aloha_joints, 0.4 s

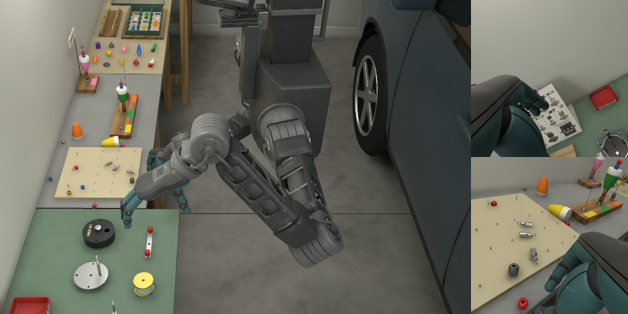R joints -10 11 -36 120 -38 -96 104, 398 -140 46, 31 14 -94, 40 -92 0, 11, tips 15 28 124, 15 65 126, 7 44 74, -10 40 66. L joints -9 85 60 104 90 -104 10, 382 529 552, 0 0 -100, -100 0 0, 96, tips 15 12 123, 21 -106 124, 4 -106 125, -13 -107 122. Torso joints 454. Base. Camera 375 1339 1389, -14 -75 -65, -99 15 4
[-0.165, 1.488, 1.045, 1.815, 1.571, -1.811, 0.176, 1.00, 0.015, 0.012, 0.123, 0.021, -0.106, 0.124, 0.004, -0.106, 0.125, -0.013, -0.107, 0.122, -0.166, 0.187, -0.637, 2.099, -0.662, -1.683, 1.807, 0.12, 0.015, 0.028, 0.124, 0.015, 0.065, 0.126, 0.007, 0.044, 0.074, -0.010, 0.040, 0.066, 0.454, 0.000, 0.000, 0.000]

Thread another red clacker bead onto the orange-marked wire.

[-0.165, 1.488, 1.045, 1.814, 1.571, -1.810, 0.176, 1.00, 0.015, 0.012, 0.123, 0.021, -0.106, 0.124, 0.004, -0.106, 0.125, -0.013, -0.107, 0.122, -0.152, 0.175, -0.634, 2.071, -0.657, -1.670, 1.810, 0.12, 0.015, 0.028, 0.124, 0.015, 0.065, 0.126, 0.007, 0.044, 0.074, -0.010, 0.040, 0.066, 0.454, 0.000, 0.000, 0.000]
